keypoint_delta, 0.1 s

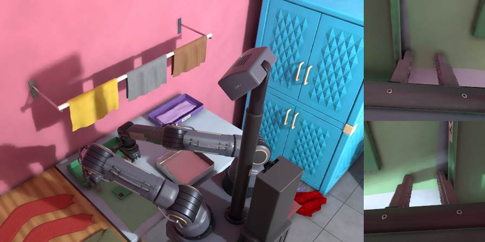R -230 1337 1237, 0 100 0, -70 0 71, 38. L -376 1338 1091, 0 100 0, 70 0 -71, 36. Base. Camera 1351, 1 65 76, 100 -2 0

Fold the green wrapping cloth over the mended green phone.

R500503500 L500502500 B500500500
